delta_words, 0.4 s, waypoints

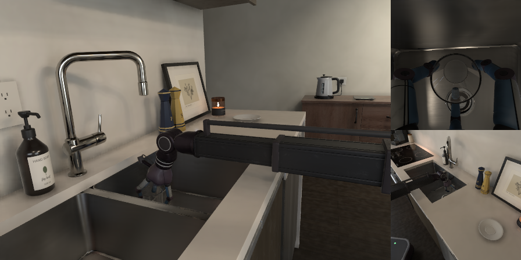R -177 463 868, -35 91 21, 82 20 53, 73, tips 0 -45 146, 39 21 146, -40 22 146. Camera 1232, -1 25 97, 100 5 0

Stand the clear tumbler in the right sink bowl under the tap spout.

R down 4 close 15t501522495i472478488m521488494
